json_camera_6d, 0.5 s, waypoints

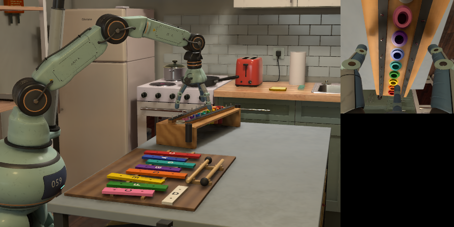R 108 -41 2054, 7 96 26, -61 -17 78, 142, tips 0 -80 148, 70 40 147, -70 40 147. Base. Camera 483, -1 -98 -19
{"arm": {"position": [0.108, -0.041, 2.054], "rotation": [-0.791, 0.210, -0.575, -0.609, -0.167, 0.776], "gripper": 0.142, "thumb": [0.000, -0.080, 0.148], "index": [0.070, 0.040, 0.147], "middle": [-0.070, 0.040, 0.147]}, "base": [0.000, 0.000, 0.000]}

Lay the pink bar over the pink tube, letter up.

{"arm": {"position": [0.103, -0.044, 2.037], "rotation": [-0.817, 0.196, -0.542, -0.573, -0.177, 0.800], "gripper": 0.135, "thumb": [0.000, -0.076, 0.149], "index": [0.063, 0.036, 0.150], "middle": [-0.063, 0.036, 0.150]}, "base": [0.000, 0.000, 0.000]}
